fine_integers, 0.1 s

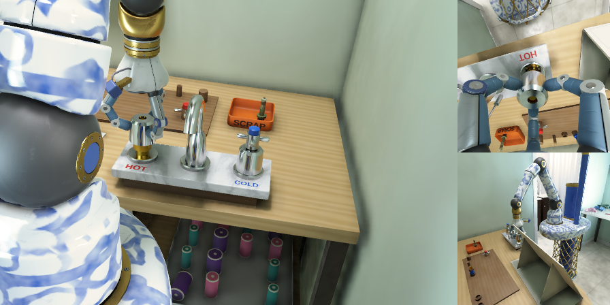R 447 11 951, 1 0 -100, 71 70 1, 40, tips 0 -30 133, 24 13 132, -23 13 132. Base. Camera -282 -191 1372, 85 4 -52, 11 -99 10
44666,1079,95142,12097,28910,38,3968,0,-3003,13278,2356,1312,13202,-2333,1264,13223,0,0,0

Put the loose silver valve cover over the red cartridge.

44678,1083,94519,12089,28906,41,2492,0,-2328,13065,1266,789,12692,-1231,749,12708,5,6,1
